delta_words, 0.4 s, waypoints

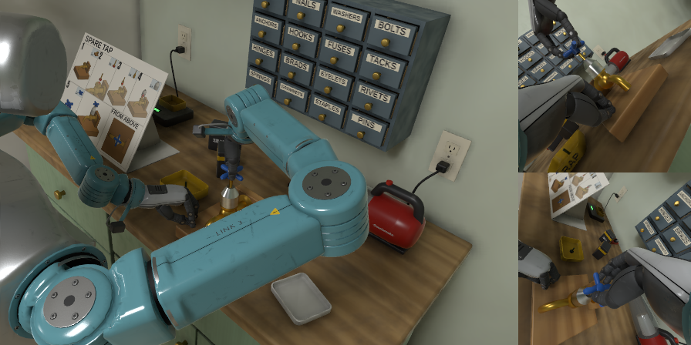R -2 513 787, 0 100 0, -5 0 100, 23, tips 16 28 124, 24 65 125, 6 67 125. L -92 663 780, 45 87 18, -82 48 -31, 0, tips 15 -49 121, 24 -51 126, 6 -51 125. Base. Camera 713, 6 55 84, 99 -11 0

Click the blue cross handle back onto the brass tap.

R right 1 down 18 tipaway 0 close 15t500512497i500496499m500495498 L left 2 down 8 tipleft 1t501491496i497508497m499509496 B499500500
